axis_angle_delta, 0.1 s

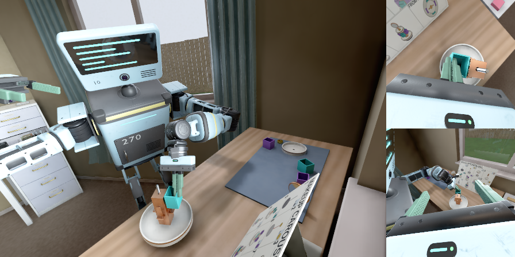R 342 -266 547, 48 81 -34, 87 -49 6, 110. L 535 -10 173, 38 -36 -85, -69 -73 0, 2. Base. Camera 965 -141 589, -81 42 -40, 51 85 -14

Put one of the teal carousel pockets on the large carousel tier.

left position: 0.0 0.0 -0.3; gripper: 0.3
base: 0.0 0.0 0.0
